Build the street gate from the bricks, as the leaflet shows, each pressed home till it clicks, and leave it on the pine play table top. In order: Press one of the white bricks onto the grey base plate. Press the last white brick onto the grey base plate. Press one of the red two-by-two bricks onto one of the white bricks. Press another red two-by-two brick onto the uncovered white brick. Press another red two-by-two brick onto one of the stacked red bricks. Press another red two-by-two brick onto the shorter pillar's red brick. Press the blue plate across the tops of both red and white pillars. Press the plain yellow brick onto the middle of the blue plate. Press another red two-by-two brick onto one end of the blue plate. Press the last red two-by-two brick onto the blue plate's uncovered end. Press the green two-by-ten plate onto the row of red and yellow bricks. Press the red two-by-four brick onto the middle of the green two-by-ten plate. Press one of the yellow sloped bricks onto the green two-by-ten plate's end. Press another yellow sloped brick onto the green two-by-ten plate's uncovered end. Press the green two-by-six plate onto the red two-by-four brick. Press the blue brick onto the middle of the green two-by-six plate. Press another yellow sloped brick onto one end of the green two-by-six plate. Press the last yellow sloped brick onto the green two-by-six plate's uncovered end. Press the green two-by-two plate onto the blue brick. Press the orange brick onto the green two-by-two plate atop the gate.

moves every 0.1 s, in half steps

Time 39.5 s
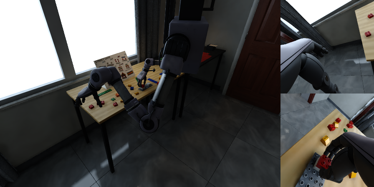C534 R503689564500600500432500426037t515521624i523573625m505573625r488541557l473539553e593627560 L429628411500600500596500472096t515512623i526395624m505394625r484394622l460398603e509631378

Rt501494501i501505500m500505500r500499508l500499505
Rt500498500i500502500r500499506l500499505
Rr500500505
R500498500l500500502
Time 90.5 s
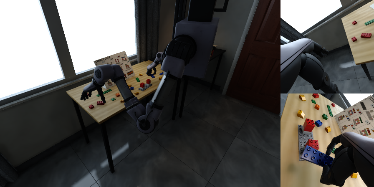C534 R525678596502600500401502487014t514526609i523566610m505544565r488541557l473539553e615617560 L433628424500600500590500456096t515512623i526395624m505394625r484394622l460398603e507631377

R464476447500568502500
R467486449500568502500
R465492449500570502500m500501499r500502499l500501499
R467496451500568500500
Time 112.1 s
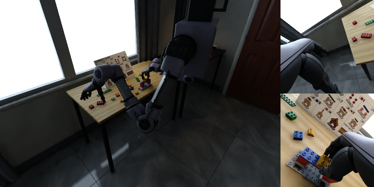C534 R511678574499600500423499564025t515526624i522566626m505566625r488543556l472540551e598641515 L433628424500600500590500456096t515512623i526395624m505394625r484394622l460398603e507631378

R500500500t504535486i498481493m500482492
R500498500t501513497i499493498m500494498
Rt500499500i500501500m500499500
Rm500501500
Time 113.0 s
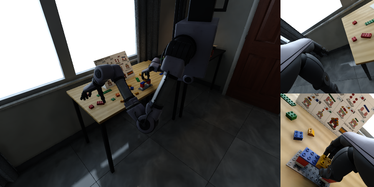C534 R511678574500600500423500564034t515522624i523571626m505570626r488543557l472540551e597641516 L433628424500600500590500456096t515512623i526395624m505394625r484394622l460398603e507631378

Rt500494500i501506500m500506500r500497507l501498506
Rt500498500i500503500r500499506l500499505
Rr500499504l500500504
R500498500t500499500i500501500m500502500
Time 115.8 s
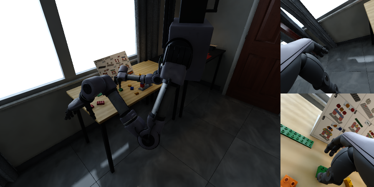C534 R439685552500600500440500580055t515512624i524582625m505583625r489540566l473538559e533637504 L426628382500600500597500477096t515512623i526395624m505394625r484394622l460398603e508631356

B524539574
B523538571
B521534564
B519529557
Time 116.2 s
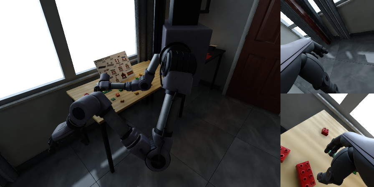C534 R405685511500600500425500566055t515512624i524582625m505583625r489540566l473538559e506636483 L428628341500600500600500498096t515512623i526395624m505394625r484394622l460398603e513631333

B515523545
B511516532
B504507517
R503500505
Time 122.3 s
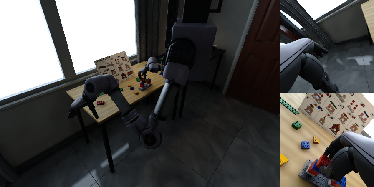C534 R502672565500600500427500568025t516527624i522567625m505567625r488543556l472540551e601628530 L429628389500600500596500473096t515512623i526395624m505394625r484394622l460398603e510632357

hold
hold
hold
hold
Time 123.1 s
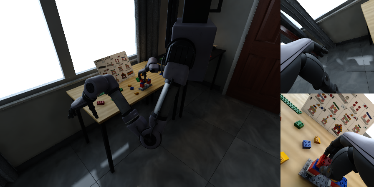C534 R503674565500600500423500564025t516527624i522567625m505567625r488543556l472540550e602627531 L429628389500600500596500473096t515512623i526395624m505394625r484394622l460398603e510631357

R500510498
R500508500
R500508502
R500508500
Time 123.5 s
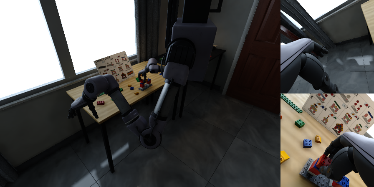C534 R503676565500600500423500564025t516527624i522567625m505567625r488543556l472540550e601628530 L429628389500600500596500473096t515512623i526395624m505394625r484394622l460398603e510631357

R500506500
R500504500
R500506500
R500508500t505542479m500478490
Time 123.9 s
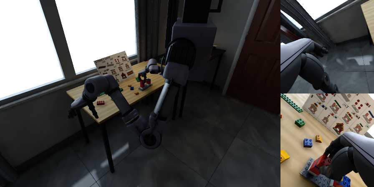C534 R503677565500600500423500564025t516527624i522567625m505567625r488543556l472540550e601629529 L429628389500600500596500473096t515512623i526395624m505394625r484394622l460398603e510631357

R502510500
R504512499
R506516499
R508518498
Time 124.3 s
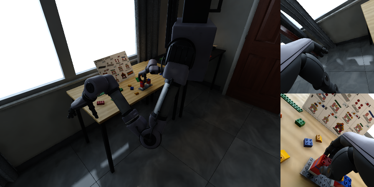C534 R503678565499600500423499564025t516527624i522567625m505567625r488543556l472540550e601629528 L429628389500600500596500473096t515512623i526395624m505394625r484394622l460398603e510631357

R508518498
R508518498
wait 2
R504508499
R500500500t503533486i499482494m500483493
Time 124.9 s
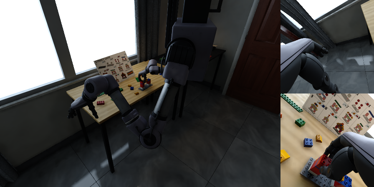C534 R503678565499600500423499564025t516527624i522567625m505567625r488543556l472540550e601629528 L429628389500600500596500473096t515512623i526395624m505394625r484394622l460398603e510632357

R500498500t501512497i499494499m500494498
Rt500499500i500501500m500499500
Rm500501500
Ri500501500
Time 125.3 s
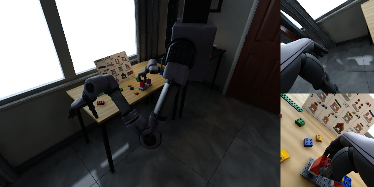C534 R503678565500600500423500564029t515524624i522569625m505568625r488543556l472540550e601629529 L429628389500600500596500473096t515512623i526395624m505394625r484394622l460398603e510632357

Rt500501500i500501500m500501500
Rt500499500i500503500m500503500
Rt500494500i501507500m500507500r500499503l500499502
Rt500491500i501508500m500509500r500499505l501498505
Rt500494500m500505500r500499505l501497506
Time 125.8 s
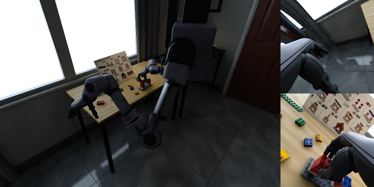C534 R503677565500600500423500564041t515519624i523575625m505575625r488542558l472539552e601629529 L429628389500600500596500473096t515512623i526395624m505394625r484394622l460398603e510631357

Ri500501500r500499505l500498506
Rr500499505
R500498500t500499500i500501500m500501500r500499504l500500503
R500484500t500496500i500505500m500505500r500499503
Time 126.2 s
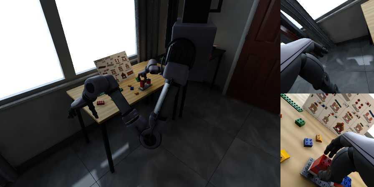C534 R503677565500600500423500564045t515516624i523577625m505577625r489541565l473537559e601629529 L429628389500600500596500473096t515512623i526395624m505394625r484394622l460398603e510631357

R496466501t500495500m500506500
R479440507500502500500i500504500
R457424517500504500500
R425430531500508500500
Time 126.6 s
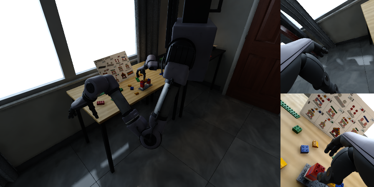C534 R498666567500600500424500565055t515512624i524582625m505582625r489540566l473537560e597627535 L429628389500600500596500473096t515512623i526395624m505394625r484394622l460398603e510631357

R399444540500512500500
R385464543500512498500
R384480546500512500500
R391492542502512500500
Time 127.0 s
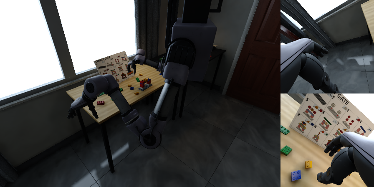C534 R475657576500600499430501572056t515512624i524582625m505583625r489540566l473537560e566634533 L429628389500600500596500473096t515512623i526395624m505394625r484394622l460398603e510632357

R401502539502512500500
R419512531502508500500
R440516523502506501500
R463518516502504501500
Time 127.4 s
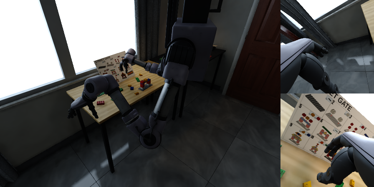C534 R457658583500600499435501576056t515512624i524582625m505583625r489540566l473537560e543632529 L429628389500600500596500473096t515512623i526395624m505394625r484394622l460398603e510632357

R479520507
R492514502502502500500
hold
hold
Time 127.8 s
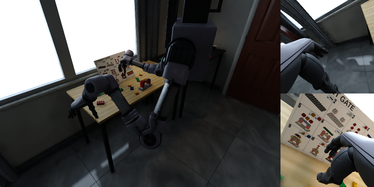C534 R454661584500600500437501577056t515512624i524582625m505583625r489540566l473537560e540631528 L429628389500600500596500473096t515512623i526395624m505394625r484394622l460398603e510631357

hold
B504501504
B513502516
B527504533
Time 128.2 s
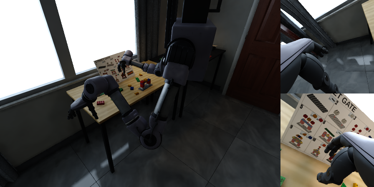C534 R450661582500600500435500576056t515512624i524582625m505583625r489540566l473537560e536631528 L428629387500600500597500474096t515512623i526395624m505394625r484394622l460398603e509631356

B540506549
B548508560
B553509566
B553509566
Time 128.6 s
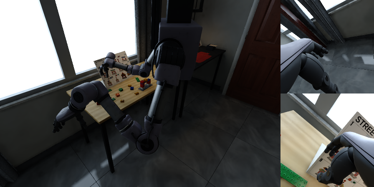C534 R407661562500600500423500564056t515512624i524582625m505583625r489540566l473537560e502631523 L419628366500600500600500491096t515512623i526395624m505394625r484394622l460398603e504631349

B548508559
B540507550
B529505537
B515503520
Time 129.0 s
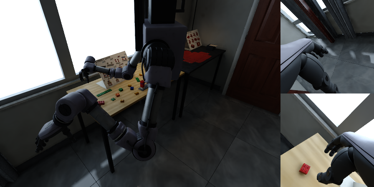C534 R371661538500600500414500552056t515512624i524582625m505583625r489540566l473537560e471631514 L413628346500600500600500506096t515512623i526395624m505394625r484394622l460398603e501631343

hold
hold
hold
hold
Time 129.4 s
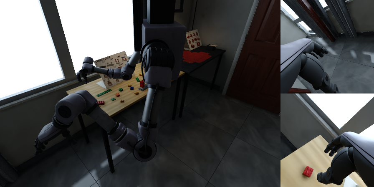C534 R371661537500600500414500551056t515512624i524582625m505583625r489540566l473537560e470631514 L414628345500600500600500507096t515512623i526395624m505394625r484394622l460398603e501631343

hold
hold
hold
hold
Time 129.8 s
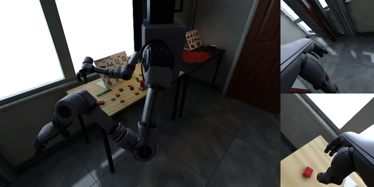C534 R370661537500600500414500551056t515512624i524582625m505583625r489540566l473537560e470631514 L414628345500600500600500507096t515512623i526395624m505394625r484394622l460398603e501631343

R500518500
R500542502
R502572501
R500592502
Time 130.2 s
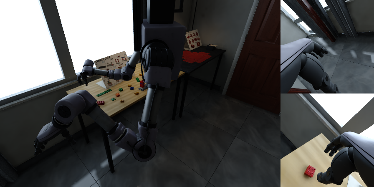C534 R370670537501600500414501551056t515512624i524582625m505583625r489540566l473537560e471632513 L414628345500600500600500507096t515512623i526395624m505394625r484394622l460398603e500631343

R500590502
R500578502
R500554502
R500532502
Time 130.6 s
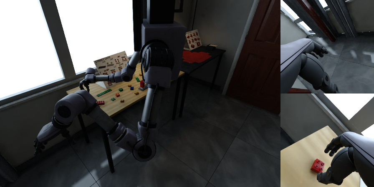C534 R370686537501600500414501551056t515512624i524582625m505583625r489540566l473537560e471633510 L414628345500600500600500507096t515512623i526395624m505394625r484394622l460398603e500631343

R500514502
R500504500
hold
hold
R500516500500498502500t500504500i500497500m500496500
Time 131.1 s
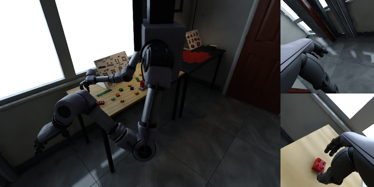C534 R370688538500600500414500551056t515512624i524582625m505583625r489540566l473537560e471633510 L414628345500600500600500507096t515512623i526395624m505394625r484394622l460398603e500631343

R500532500500496502500t500506500m500497500
R500536498500496500500t501521497i499490499m500491498r500500498l500500498
R500528498t500502500i500498500m500498500r500500501l500501500
R500514500t500501500i500497500m500496500r500500501l500500501
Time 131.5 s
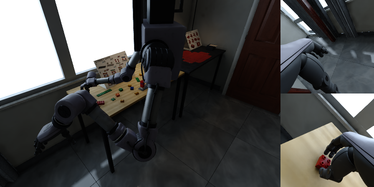C534 R370694537500600500413500549035t516525623i523575625m505576624r489540565l473538558e471633509 L414628345500600500600500507096t515512623i526395624m505394625r484394622l460398603e500631343

R502506500t499498501i500496500m500495501r500500501l500500501
Rt500506500i499492500m500491500
Rt500510500i499489500m500490500
Rt500510500i499489500m500489500
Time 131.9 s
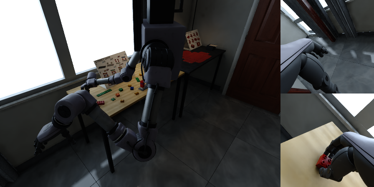C534 R370695537500600500413500549029t515525624i522569625m505569625r489540566l473538560e471633509 L414628345500600500600500507096t515512623i526395624m505394625r484394622l460398603e500631343

Rt500503499i500497499m500498499
Rt502521494i499492497m500491496r500500498l500500498
Rt505538484i499484494m500485492r500500497
Rt506543479i498480492m500480490r500500497l500500497
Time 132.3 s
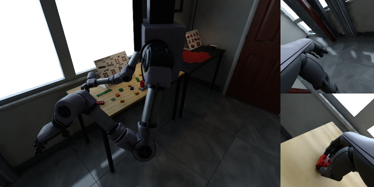C534 R370695537500600500413500549026t515526624i522568625m505567625r489540565l473538558e471633509 L414628345500600500600500507096t515512623i526395624m505394625r484394622l460398603e500631343

Rt505541480i498479493r500500497
Rt505542480i498477492m500477490r500500497l500500498
R500496500r500500497l500500498
R502482501t506542479r500500497l500500498
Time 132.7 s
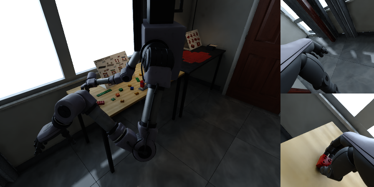C534 R370695537500600500413500549025t514527624i522568625m505567625r489540561l473538556e471633509 L414628345500600500600500507096t515512623i526395624m505394625r484394622l460398603e500631343

R512464505500498500500
R542446512500492500500m500477489r500501497l500501498
R577432518500486500500
R601428524500482498500
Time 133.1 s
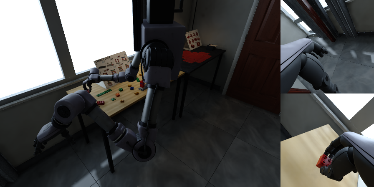C534 R379684540499600501410499544025t514528624i522568625m505567625r488541558l473538553e482636516 L413628345500600500600500507096t515512623i526395624m505394625r484394622l460398603e500631343

R610428526500478498500r500501499l500501498
R607434525498478500500
R602442522498478499500
R587456519498482499500t507542479r500501499l500501499
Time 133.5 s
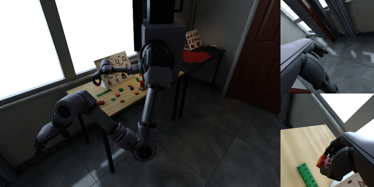C534 R402670545499600501404499529025t514528624i522568625m505567625r488542557l472539551e508628541 L414628345500600500600500507096t515512623i526395624m505394625r484394622l460398603e501631342

R570470515498486499500
R549486508498490499500
R528500505498494499500
R513504501
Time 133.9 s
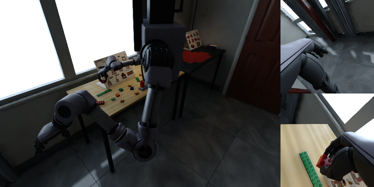C534 R413666547499600500402499522025t514528624i522568625m505567625r488543556l472540551e518612558 L414628345500600500600500507096t515512623i526395624m505394625r484394622l460398603e501631343

hold
R500500500
hold
B499500499
B496500492
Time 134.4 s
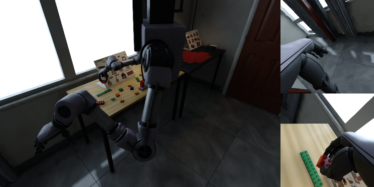C534 R414666548500600500402500522025t514528624i522568625m505567625r488543556l472540551e519612559 L414628345500600500600500507096t515512623i526395624m505394625r484394622l460398603e500631343

B490499480
B483499465
B477499452
B472500442
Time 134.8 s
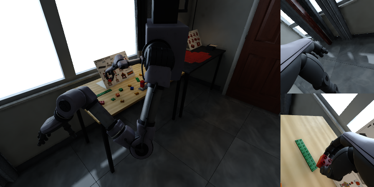C534 R431666558500600500405500531025t514528624i522568625m505567625r488543556l472540551e537611559 L412628357500600500600500498096t515512623i526395624m505394625r484394622l460398603e498631346

B468500433
B466500429
B465500427
B467500430
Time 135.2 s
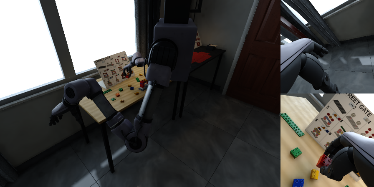C534 R473666575499600499413500550025t514528624i522568625m505567625r488543556l472540551e576611554 L412628382500600500597500477096t515512623i526395624m505394625r484394622l460398603e494632354

B468500432
B472500440
R500500500 B477499452
B483499465
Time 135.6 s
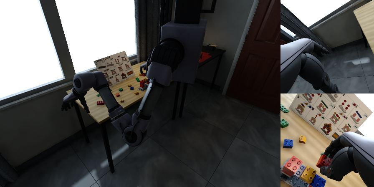C534 R511666582499600500424500565025t514528624i522568625m505567625r488543556l472540551e609611543 L416628403500600500592500460096t515512623i526395624m505394625r484394622l460398603e491632361

B490500479
hold
hold
hold
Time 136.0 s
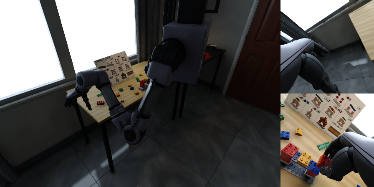C534 R518666583499600500426500568025t514528624i522568625m505567625r488543556l472540551e615611540 L417628407500600500590500456096t515512623i526395624m505394625r484394622l460398603e491632362

Rt508542479
hold
hold
hold
